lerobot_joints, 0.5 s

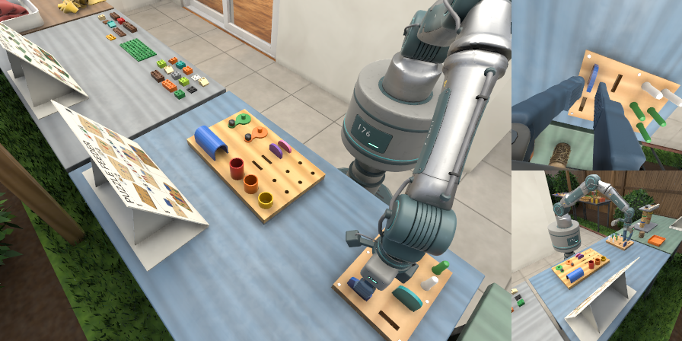R joints -27 51 78 2 51 -69, 616 300 94, -2 2 -100, -100 -7 2, 22. Torso joints 162. Base. Camera 948 294 729, -42 -47 -78, -76 65 1
{"j1.pos": -26.6, "j2.pos": 51.4, "j3.pos": 77.7, "j4.pos": 1.7, "j5.pos": 51.3, "j6.pos": -68.7, "grip.pos": 24, "t1.pos": 162.3, "forward.pos": 0.0, "left.pos": 0.0, "turn_left.pos": 0.0}

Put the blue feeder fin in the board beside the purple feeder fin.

{"j1.pos": -26.3, "j2.pos": 54.8, "j3.pos": 77.0, "j4.pos": 1.8, "j5.pos": 48.8, "j6.pos": -67.7, "grip.pos": 24, "t1.pos": 162.3, "forward.pos": -0.2, "left.pos": 0.0, "turn_left.pos": 0.0}
